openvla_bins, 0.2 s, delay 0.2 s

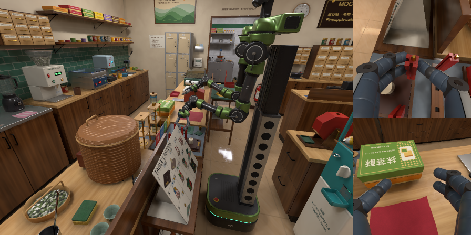R 84 -256 1666, -75 29 59, 41 -50 76, 65, tips 0 -42 145, 12 41 146, -12 41 146. L 41 77 1166, -10 90 -41, -99 -3 16, 12, tips 0 14 144, 12 -14 147, -12 -15 146. Base. Camera 1611, 1 -91 -42

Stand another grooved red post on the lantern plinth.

128 128 128 128 128 128 133 128 128 128 128 128 128 128 128 128 128 128 128 129 127 127 0 128 128 128 128 128 128 128 128 128 128 128 128
